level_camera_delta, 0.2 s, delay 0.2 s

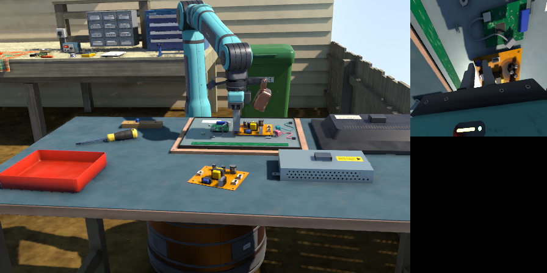R 89 396 1211, 0 100 0, 14 0 99, 18. Base. Camera 1296, -1 33 94, 100 4 0

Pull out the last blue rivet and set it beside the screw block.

R500515500 B500500500
